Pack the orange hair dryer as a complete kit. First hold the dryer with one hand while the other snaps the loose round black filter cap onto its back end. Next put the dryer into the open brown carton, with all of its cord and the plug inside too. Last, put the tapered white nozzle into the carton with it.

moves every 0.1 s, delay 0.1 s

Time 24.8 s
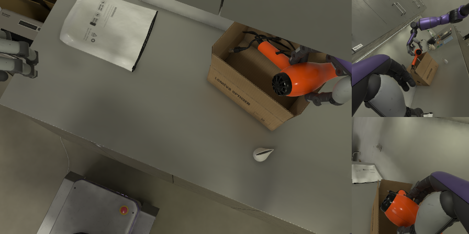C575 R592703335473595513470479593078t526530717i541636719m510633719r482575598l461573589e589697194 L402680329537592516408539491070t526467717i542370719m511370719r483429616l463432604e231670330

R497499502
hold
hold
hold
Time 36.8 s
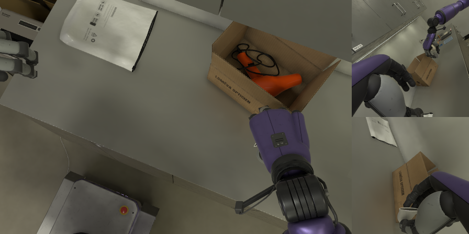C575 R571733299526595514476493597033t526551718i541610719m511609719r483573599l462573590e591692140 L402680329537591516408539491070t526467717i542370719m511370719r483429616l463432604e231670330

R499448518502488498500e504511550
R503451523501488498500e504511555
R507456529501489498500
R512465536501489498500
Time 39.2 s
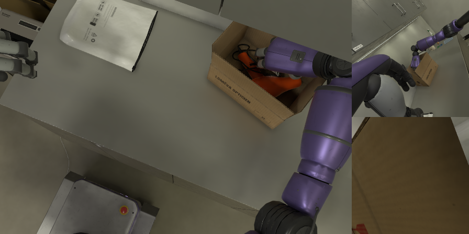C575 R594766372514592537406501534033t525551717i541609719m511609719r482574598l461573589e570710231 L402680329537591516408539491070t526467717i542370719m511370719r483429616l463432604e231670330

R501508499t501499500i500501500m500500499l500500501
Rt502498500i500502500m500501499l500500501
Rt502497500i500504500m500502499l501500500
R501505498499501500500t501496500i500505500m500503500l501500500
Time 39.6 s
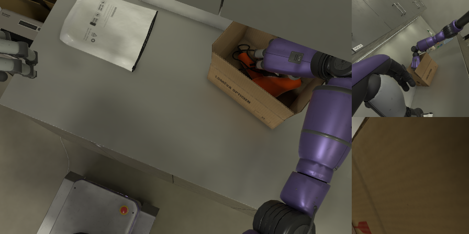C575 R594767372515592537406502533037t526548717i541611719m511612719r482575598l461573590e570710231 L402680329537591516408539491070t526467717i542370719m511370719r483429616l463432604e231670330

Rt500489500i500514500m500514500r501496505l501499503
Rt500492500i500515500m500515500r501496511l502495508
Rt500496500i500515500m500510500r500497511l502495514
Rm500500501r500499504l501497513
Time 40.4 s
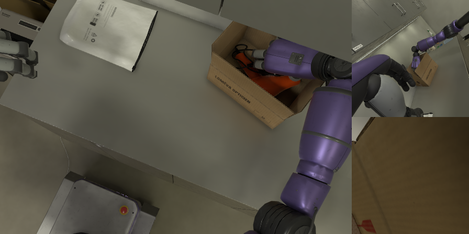C575 R594768372515591538406502533061t526539717i540627719m511625719r483570614l464567610e570711230 L402680329537591516408539491070t526467717i542370719m511370719r483429616l463432604e231670330

Ri502503501l500501501
Rl500501500
Ri502502501m500498500l500501499
Rl499501498
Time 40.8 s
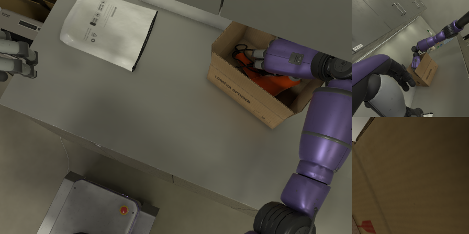C575 R594767372515591538406501534060t526539717i541626719m511624719r483570616l464568610e570711230 L402680329537591516408539491070t526467717i542370719m511370719r483429616l463432604e231670330

Ri502502501l500500499
Rl500500498
R499500499i501502500l500500498
R498490496498501500500i501501500l499500497
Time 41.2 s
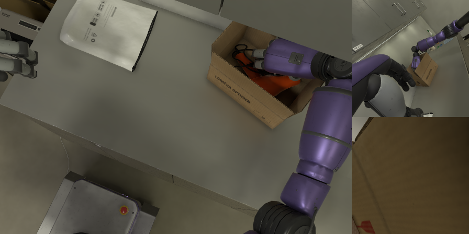C575 R594767372515591538406501534059t526539717i542625720m511624720r483570616l463569607e570711230 L402680329537591516408539491070t526467717i542370719m511370719r483429616l463432604e231670330

R496476492499502500500m500500499l499500497e497486510
R494464488500503500500e503485502
R494458485500503501500i500501500m500501500
R494456482500503502500i499499499l501500500
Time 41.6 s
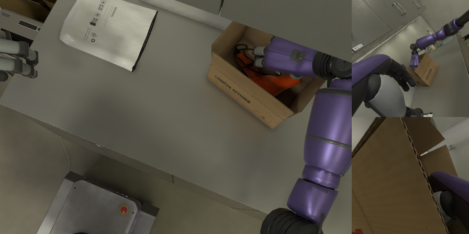C575 R592756369517592536407503537060t526539717i543626720m511623719r483570616l462569604e573708226 L402680329537592515408539491070t526467717i542370719m511370719r483429616l463432604e231670330

R494456480500504503500i499498499
R494456475500505503500
R494456471501505503500
R494458469501505504500e508492485
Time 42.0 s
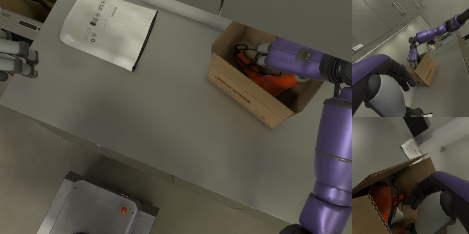C575 R589735358519591536411501545059t526539717i542625719m511624719r483570616l463569604e581705212 L402680329537592515408539491070t526467717i542370719m511370719r483429616l463432604e231670330

R495460467500506504500e508490484
R495462466500506505500e507492485
R494462464501506505500e507494483
R495465461501506505500e507494481
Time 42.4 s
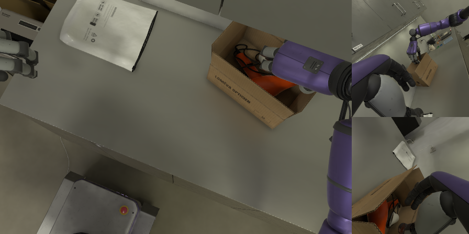C575 R587720345519591536415497553059t526539717i542624719m511624719r483570616l463569604e586702200 L402680329537592515408539491070t526467717i542370719m511370719r483429616l463432604e231670330

R497468459500506505500e506494479
R498472457499506505500e505495478
R498475455498506505500e505493476
R500479453498506505500
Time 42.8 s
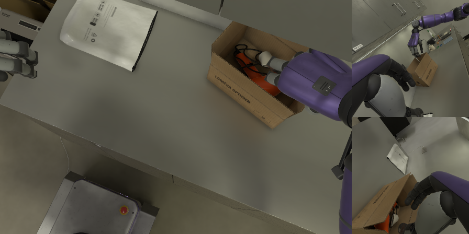C575 R584706325519592535423492563059t526539717i542624719m511624719r483570616l463569604e592697178 L402680329537592515408539491070t526467717i542370719m511370719r483429616l463432604e231670330

R501482451497506505500
R501485450497506504500
R501488450496506504500
R501490455496505504500
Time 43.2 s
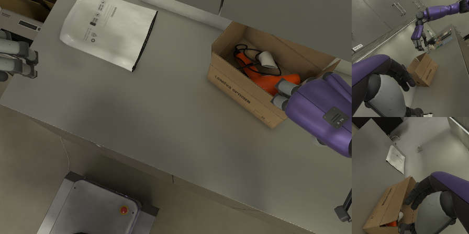C575 R584699303519593531430490571059t526539717i542624719m511624719r483570616l463569604e593692156 L402680329537592515408539491070t526467717i542370719m511370719r483429616l463432604e231670330

R502493464497504504500
R502496478
hold
hold
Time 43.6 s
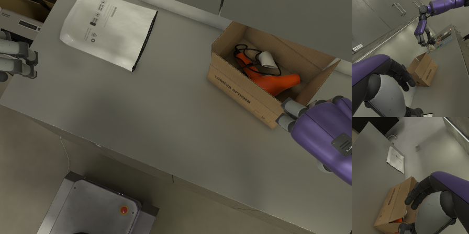C575 R584697293517594530433489574059t526539717i542624719m511624719r483570616l463569604e592689146 L402680329537591515408539491070t526467717i542370719m511370719r483429616l463432604e231670330

R500500499498501500500
R500499498499501500500
hold
hold
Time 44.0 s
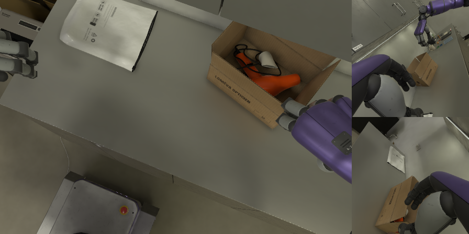C575 R585697293517595528434490574059t526539717i542624719m511624719r483570616l463569604e592689147 L402680329537591516408539491070t526467717i542370719m511370719r483429616l463432604e231670330

hold
hold
hold
hold
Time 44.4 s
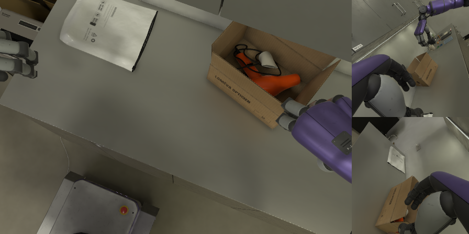C575 R585698293517595528434490574059t526539717i542624719m511624719r483570616l463569604e592690147 L402680329537591516408539491070t526467717i542370719m511370719r483429616l463432604e231670330

hold
hold
hold
hold
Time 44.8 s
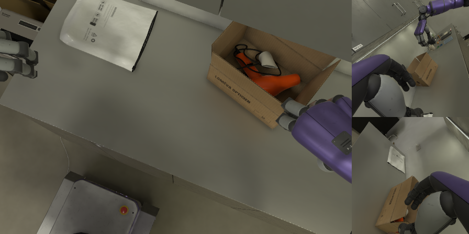C575 R585698293517595528434490574059t526539717i542624719m511624719r483570616l463569604e592690147 L402680329537591516408539491070t526467717i542370719m511370719r483429616l463432604e231670330

hold
hold
hold
hold
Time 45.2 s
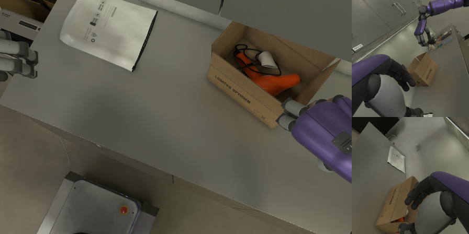C575 R585698293517595528434490574059t526539717i542624719m511624719r483570616l463569604e592690147 L402680329537591516408539491070t526467717i542370719m511370719r483429616l463432604e231670330

done
